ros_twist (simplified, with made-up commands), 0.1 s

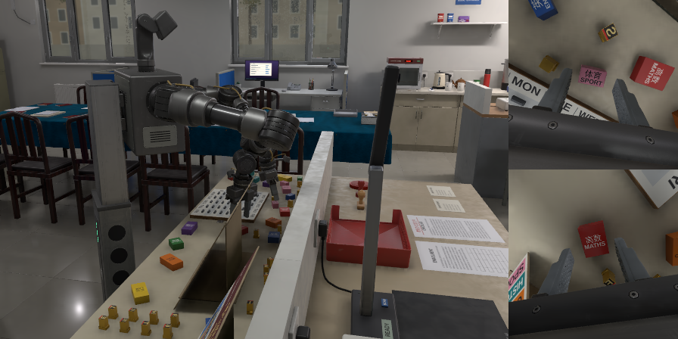R 287 -296 64, -4 11 -99, 93 36 0, 54. L 519 -114 53, 22 -6 -97, -29 -96 0, 54. Base. Camera -298 -1717 678, 40 88 -28, 91 -41 0

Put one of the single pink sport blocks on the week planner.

right_twist: {linear: {x: 0.000, y: 0.000, z: 0.000}, angular: {x: 0.00, y: 0.00, z: 0.00}}
right_gripper: {position: 0.054}
left_twist: {linear: {x: -0.002, y: 0.000, z: -0.069}, angular: {x: 0.00, y: 0.00, z: 0.00}}
left_gripper: {position: 0.054}
cmd_vel: {linear: {x: 0.000, y: 0.000}, angular: {z: 0.00}}
